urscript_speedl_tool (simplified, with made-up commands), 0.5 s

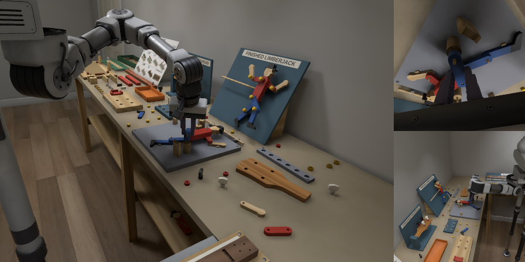R -10 360 763, 2 95 30, -100 0 9, 18. Base. Camera 440, 2 43 90, 100 -5 0

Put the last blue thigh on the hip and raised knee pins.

speedl(in_tool([0.004, 0.000, 0.012, 0.00, 0.00, 0.00]), a=5)
rq_move(187)
set_base([0.000, 0.000, 0.000])
